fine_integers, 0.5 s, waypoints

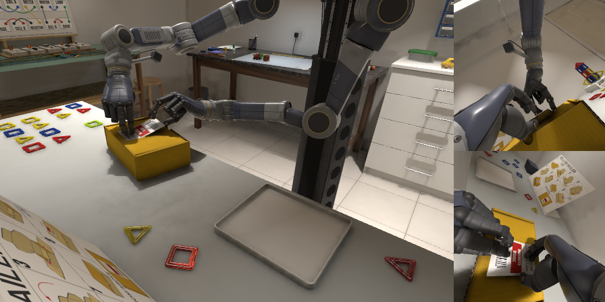R 599 -150 886, -3 -5 -100, 43 90 -6, 30, tips 15 24 125, 24 68 125, 6 69 124, -10 40 66, -22 39 60. L 526 -130 900, 90 -1 -43, -43 3 -90, 19, tips 15 -28 125, 23 -62 126, 6 -62 126, -10 -41 62, -22 -40 56. Base. Camera 824 605 1209, -53 -71 -47, -81 59 3
59895,-15050,88627,-6843,-30516,901,2981,1529,2376,12459,2396,6820,12477,636,6895,12445,-973,4026,6638,-2157,3899,6003,52556,-12987,89956,-15007,15452,-9599,1923,1537,-2801,12451,2337,-6219,12569,604,-6230,12553,-978,-4094,6219,-2157,-3970,5624,0,0,0

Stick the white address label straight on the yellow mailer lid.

59809,-15191,88182,-6836,-30467,1078,3406,1547,2386,12496,2410,7427,12698,634,7146,12652,-977,4037,6574,-2165,3897,5933,47758,-10686,91615,-15050,15584,-9525,1705,1539,-3031,12446,2343,-6213,12572,609,-6258,12564,-977,-4110,6607,-2081,-3975,5894,-2,-5,-1
